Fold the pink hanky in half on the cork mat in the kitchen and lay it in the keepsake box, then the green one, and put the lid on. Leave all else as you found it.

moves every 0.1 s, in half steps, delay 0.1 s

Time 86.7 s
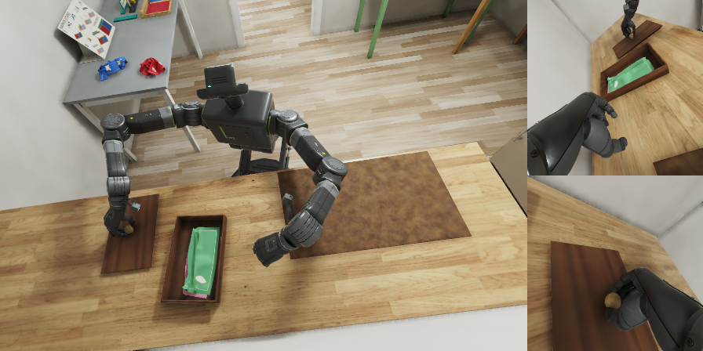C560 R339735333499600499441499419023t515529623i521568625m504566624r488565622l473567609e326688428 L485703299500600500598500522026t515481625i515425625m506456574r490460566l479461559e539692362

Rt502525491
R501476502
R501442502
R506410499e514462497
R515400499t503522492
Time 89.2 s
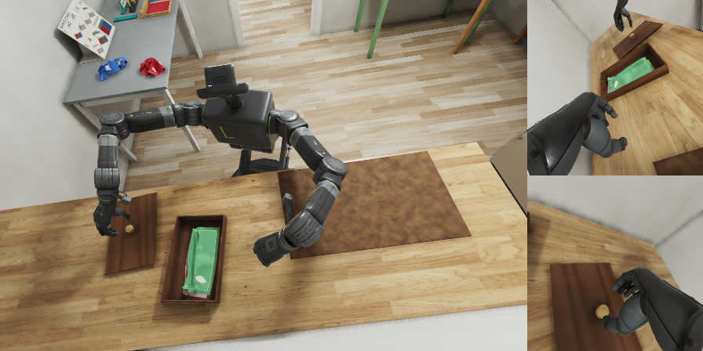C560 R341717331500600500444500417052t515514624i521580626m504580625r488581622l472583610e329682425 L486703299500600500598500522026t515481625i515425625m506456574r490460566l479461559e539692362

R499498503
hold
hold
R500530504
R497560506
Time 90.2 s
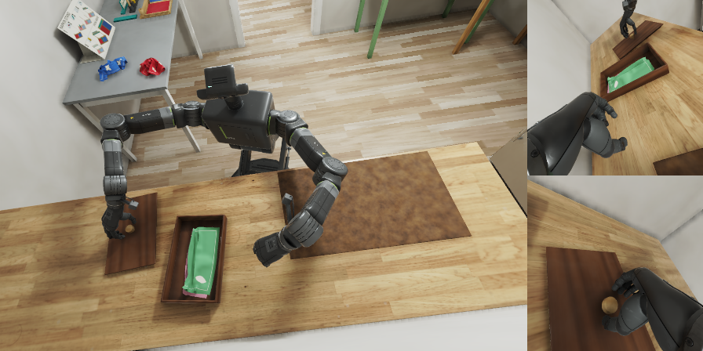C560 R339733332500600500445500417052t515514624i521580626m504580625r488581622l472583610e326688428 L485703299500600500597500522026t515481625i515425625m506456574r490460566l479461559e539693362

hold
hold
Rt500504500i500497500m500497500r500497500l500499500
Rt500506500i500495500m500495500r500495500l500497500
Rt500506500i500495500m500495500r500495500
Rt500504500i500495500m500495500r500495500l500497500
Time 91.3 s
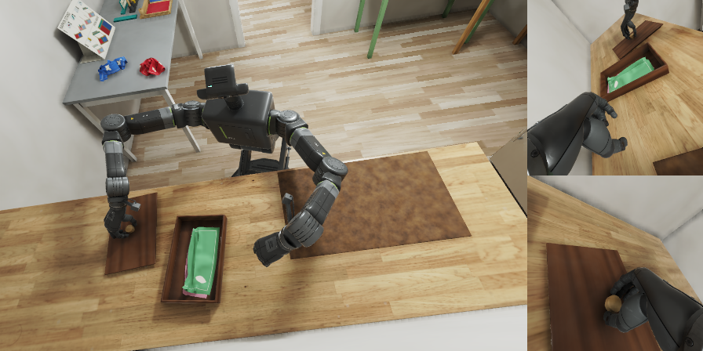C560 R339735332500600500445500417033t515521624i521569626m504570625r488570622l472577610e326689428 L486703299500600500598500522026t515481625i515425625m506456574r490460566l479461559e539692362

Ri500494500m500495500r500494500
Ri500494500m500495500r500494500l500496500
Ri500499500m500495500r500494500l500496500
Ri500500499m500495500r500494500l500496500
Rt501507499i500494498m500498499l500493500
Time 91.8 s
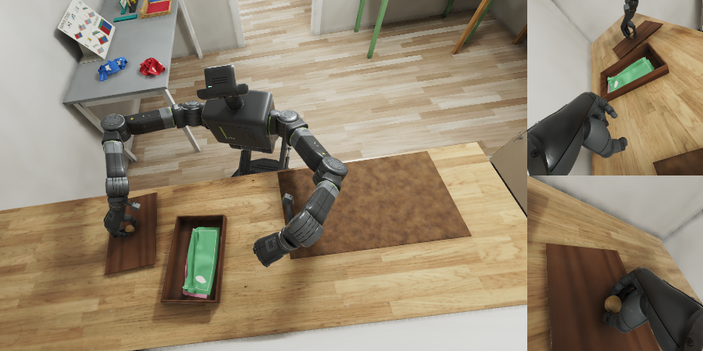C560 R339735332500600500445500417028t515520624i521563626m504563626r488560622l472571610e326689428 L485703299500600500598500522026t515481625i515425625m506456574r490460566l479461559e539692362

Rt501519496i500487496m500496497l500488500
Rt502528492i499482494m501493496
hold
Rt502520495i499486496m501494498
hold
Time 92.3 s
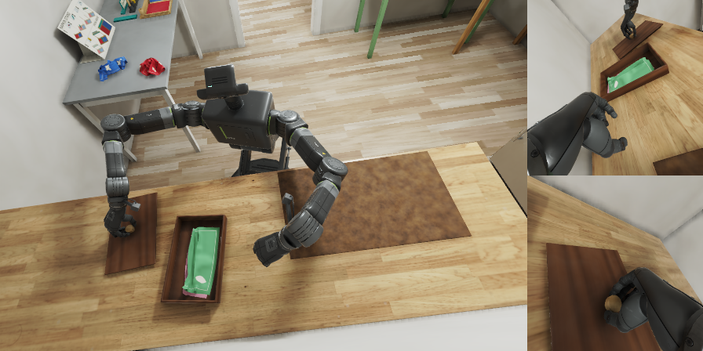C560 R339735332500600500445500417024t515523624i521563626m504562625r488556622l472558610e326689428 L486703299500600500598500522026t515481625i515425625m506456574r490460566l479461559e539692362

hold
Ri499485495
hold
R501492502
R501478502
R501456502
R501432502t502523493i499484494
R504418503t502526492i499482493m500493497
R508416502t503528491i499481493m500492497
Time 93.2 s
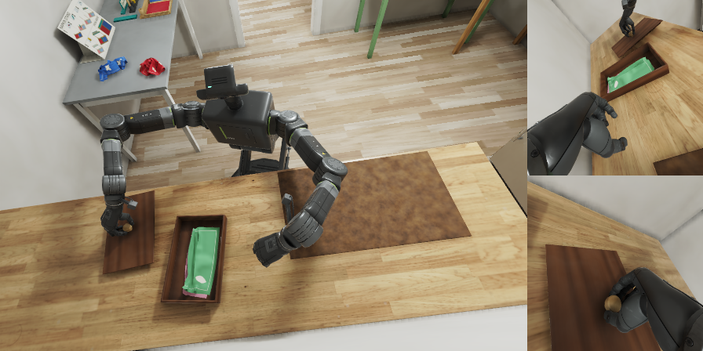C560 R339729332500600500445500417024t515523624i521563626m504562625r488556622l472558610e326687428 L485703299500600500598500522026t515481625i515425625m506456574r490460566l479461559e539692362

R522426495500502500500
R544446485
R568466474500506500500e538466456
R587482468500506500500
R597488465500508500500
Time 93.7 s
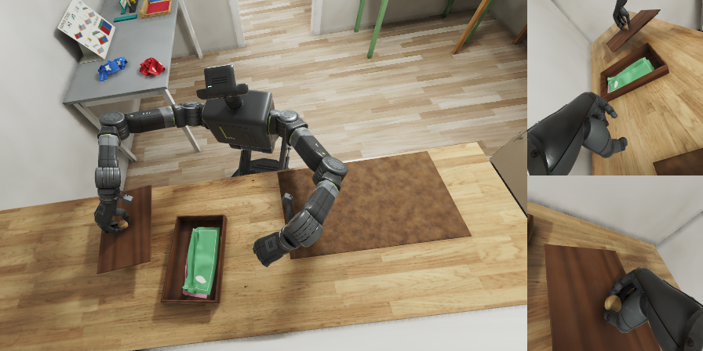C560 R346715329500600500443500418024t515524624i522563626m504562625r488556622l472558610e331680423 L485703299500600500598500522026t515481625i515425625m506456574r490460566l479461559e539692362

R600494466501508502500
R600494466500508500500
R600492466500508500500
R600492466500508500500
R597492465500508500500i498480492
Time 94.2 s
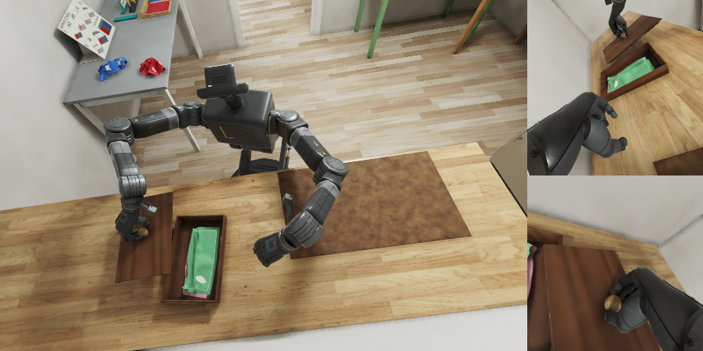C560 R370714320500600500438500421024t515524624i522563626m504562625r488556622l472558610e345675409 L486703299500600500598500522026t515481625i515425625m506456574r490460566l479461559e540692362

R597494465500508500500
R597494465500508500500
R600492466497508499500
R600492466497508499500
R598492467500508500500
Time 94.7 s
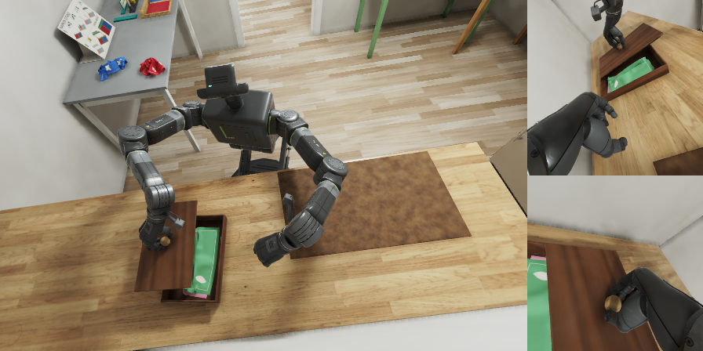C560 R393713311500600500433500426024t515524624i521563626m504562625r488556622l472558610e365673395 L486703299500600500598500522026t515481625i515425625m506456574r490460566l479461559e540692362

R595494466500508500500
R577494474500506500500
R541494487
R509494500
hold
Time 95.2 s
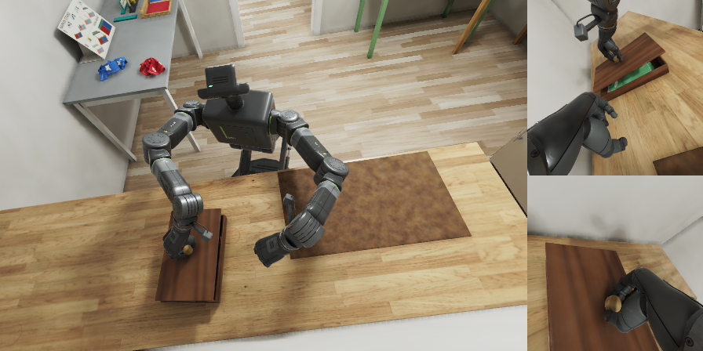C560 R414713303500600500429500430024t515524624i521563626m504562625r488556622l472558610e387675387 L486703299500600500597500522026t515481625i515425625m506456574r490460566l479461559e540692362

hold
hold
hold
R500516504501502497500
R498536505
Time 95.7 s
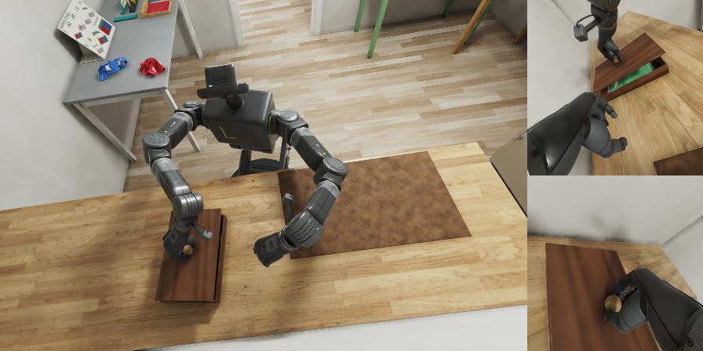C560 R413713304500600500429500430024t515524624i521563626m504562625r488556622l472558610e386675387 L486703299500600500598500522026t515481625i515425625m506456574r490460566l479461559e540692362

R498546505503502496500
R497538504
R495520498
R488506495
R484496491
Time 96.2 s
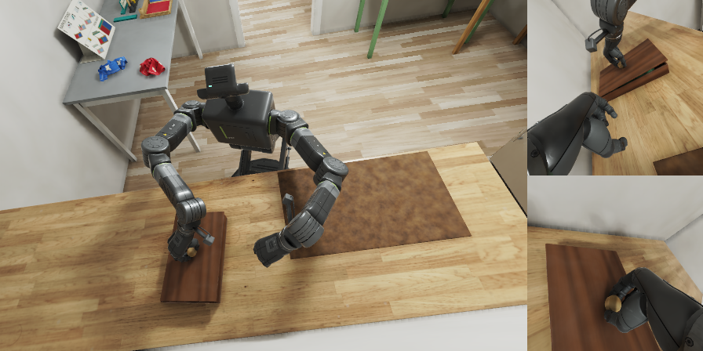C560 R413722304502600501428502431024t515524624i521563626m504562625r488556622l472558610e384679386 L486703299500600500598500522026t515481625i515425625m506456574r490460566l479461559e540692362

R485496490
R486500492497500504500
R490504494496500505500t504529491m501494498
R495510498496500505500
R494508501496500505500
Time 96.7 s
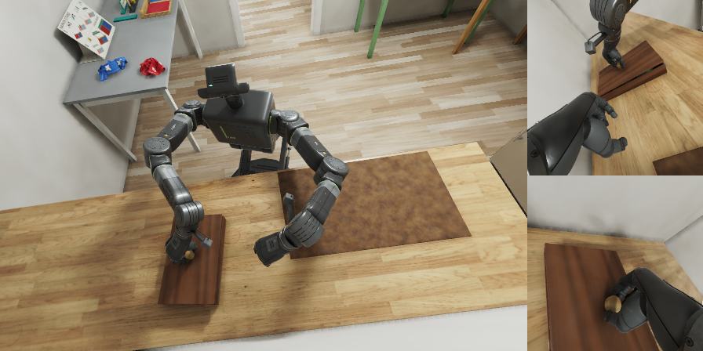C560 R411723301501600500428501430024t515523624i521562626m504562625r488556622l472558610e385680386 L486703299500600500597500522026t515481625i515425625m506456574r490460566l479461559e539692362

R496504500
R496500502499500503500
R496500502
hold
hold
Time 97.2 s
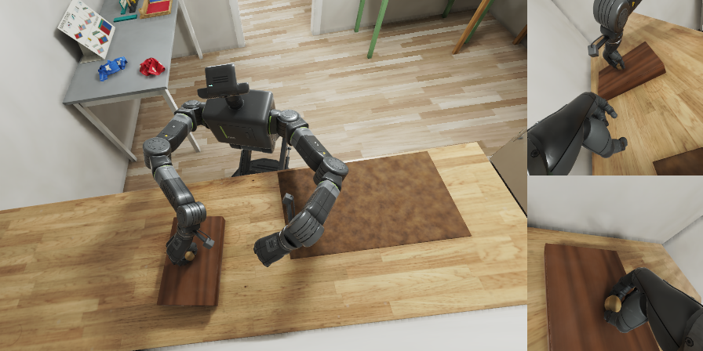C560 R411724301498600499428498430024t515523624i521562626m504562626r488556622l472558610e384680386 L486703299500600500598500522026t515481625i515425625m506456574r490460566l479461559e539692362

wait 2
Rt503527492
R497502504t502513497i499491497m500497499
Rt500499500i500501500m500501500
Rr500501500l500501500
Rt500499500i500501500m500502500r500502500l500502500
R499500503t500499500i500502500m500502500r500503500l500503500
Rt500497500i500503500m500503500r500504500l500504500
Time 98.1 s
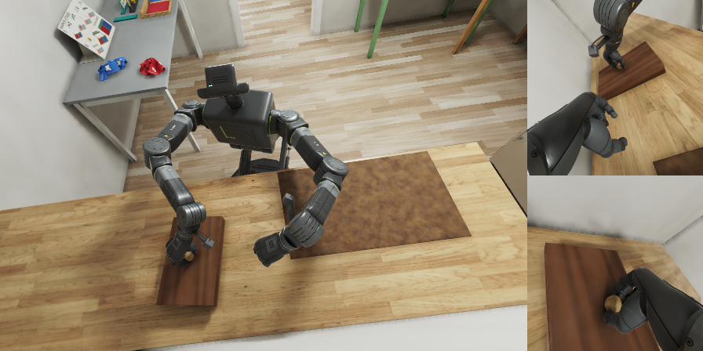C560 R410725301498600499428498430028t515521624i521564626m504564626r488557622l472559610e384680386 L486703299500600500598500522026t515481625i515425625m506456574r490460566l479461559e539692362

Rt500494500i500510500m500510500r500514500l500511500
Rt500491500i500514500m500513500r500519500l500516500
Rt500495500m500511500r500515500l500514500
Rt500499500i500505499r500509500l501511499
hold
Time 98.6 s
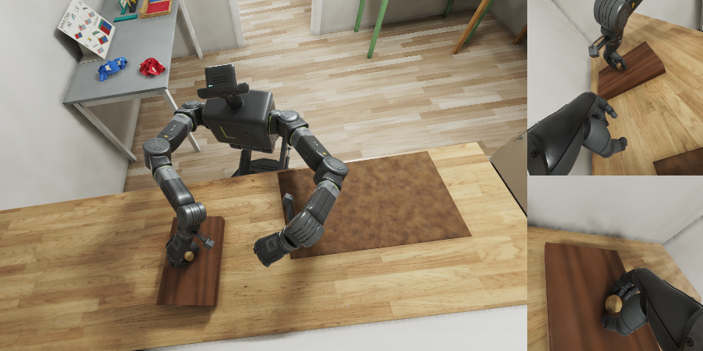C560 R410725301498600499428498430047t515514624i521576626m504575626r488574622l472573610e384680386 L486703299500600500598500522026t515481625i515425625m506456574r490460566l479461559e539692362

Rt500502500
R499482503t500501500
R499460503
R499440507
R498436513
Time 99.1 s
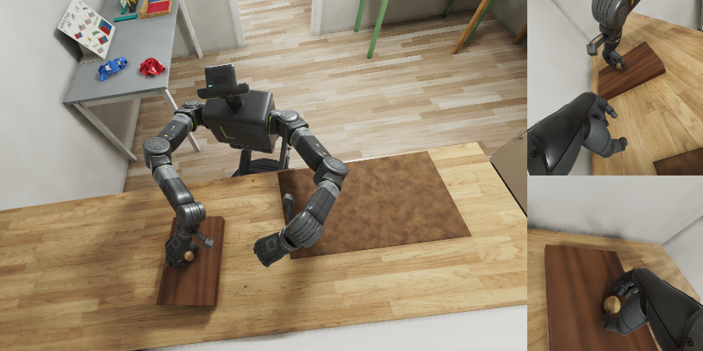C560 R410722301498600499428498430049t515515624i521579625m504579626r488579622l473581609e385679386 L486703299500600500598500522026t515481625i515425625m506456574r490460566l479461559e539692362

R497438527
R491442546
R489446568
R489450584
R489452593
